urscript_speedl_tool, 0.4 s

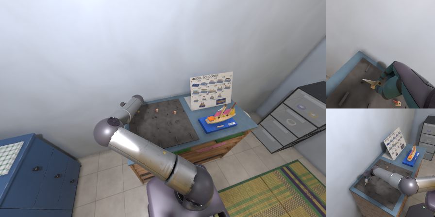R -204 707 637, -1 100 5, -25 -5 97, 1, tips 15 34 124, 17 57 125, 7 44 65, -10 41 57, -21 40 52. Base. Head -16 47. Camera 812, 0 74 67, 100 -1 0

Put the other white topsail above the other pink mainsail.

speedl(in_tool([-0.214, -0.069, -0.068, 0.00, 0.00, -0.02]), a=5)
rq_move(255)
set_thumb([0.000, 0.000, 0.000])
set_index([0.000, 0.000, 0.000])
set_middle([0.000, 0.003, -0.004])
set_ring([-0.001, 0.006, -0.004])
set_little([-0.001, 0.003, -0.003])
set_base([0.000, 0.000, 0.000])
set_head([0.00, 0.00])
